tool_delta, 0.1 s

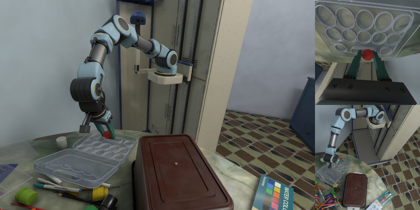R -177 383 567, 12 91 40, -96 1 28, 35. Camera 415, 3 39 92, 100 -6 0

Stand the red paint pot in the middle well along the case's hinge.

R500501500500500500492
